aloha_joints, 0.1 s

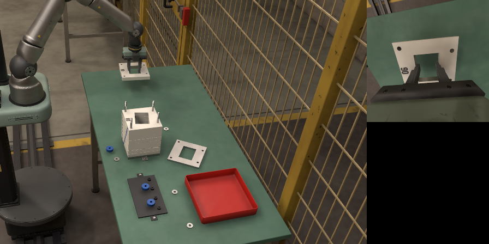R joints -29 31 -30 100 19 53 85, 555 57 85, 0 0 -100, 100 -7 0, 40. Torso joints 484. Base. Camera 105 -1836 1281, 29 74 -61, 95 -29 10
[-0.507, 0.541, -0.525, 1.753, 0.330, 0.933, 1.487, 0.36, 0.484, 0.000, 0.000, 0.000]

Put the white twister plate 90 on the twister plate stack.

[-0.441, 0.487, -0.547, 1.770, 0.302, 0.966, 1.404, 0.46, 0.484, 0.000, 0.000, 0.000]
